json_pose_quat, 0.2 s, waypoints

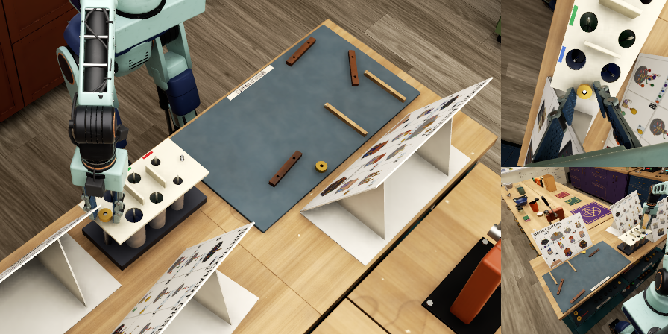R 501 -389 144, 0 0 -100, 71 70 0, 36. Base. Camera 1296 -801 1539, -41 42 -81, 62 78 9
{"arm": {"position": [0.501, -0.389, 0.144], "rotation": [0.001, -0.387, -0.922, -0.001], "gripper": 0.036}, "base": [0.000, 0.000, 0.000]}

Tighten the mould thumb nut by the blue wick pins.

{"arm": {"position": [0.501, -0.389, 0.143], "rotation": [-0.003, -0.387, -0.922, 0.000], "gripper": 0.020}}
